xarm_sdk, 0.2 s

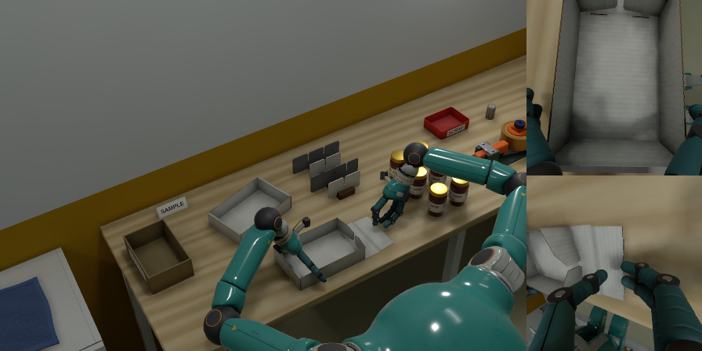R 519 -269 36, 4 46 -89, -6 -89 -46, 18, tips 0 -18 146, 12 17 147, -12 17 147. L 535 -5 29, -3 -47 -88, -100 6 1, 126, tips 0 101 126, 12 -103 128, -12 -100 130. Camera -514 709 1444, 66 -37 -65, -54 -84 -6
right.set_servo_cartesian([518.9, -268.9, 35.5, -152.7, -0.4, -3.9])
right.set_gripper_position(120)
right.move_thumb(0.0, -18.0, 145.7)
right.move_index(11.5, 17.0, 146.9)
right.move_middle(-11.5, 16.9, 146.8)
left.set_servo_cartesian([535.2, -4.9, 28.6, 179.5, -27.9, -93.3])
left.set_gripper_position(850)
left.move_thumb(0.0, 101.2, 125.9)
left.move_index(11.5, -102.6, 128.3)
left.move_middle(-11.5, -99.9, 130.2)

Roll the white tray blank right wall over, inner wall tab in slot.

right.set_gripper_position(121)
right.move_thumb(0.0, -17.9, 145.7)
right.move_index(11.5, 17.4, 147.0)
right.move_middle(-11.5, 16.6, 146.9)
left.set_servo_cartesian([536.0, -5.5, 15.6, 179.5, -27.9, -93.3])
left.move_thumb(0.0, 102.3, 125.6)
left.move_index(11.5, -102.0, 128.2)
left.move_middle(-11.5, -102.1, 128.2)
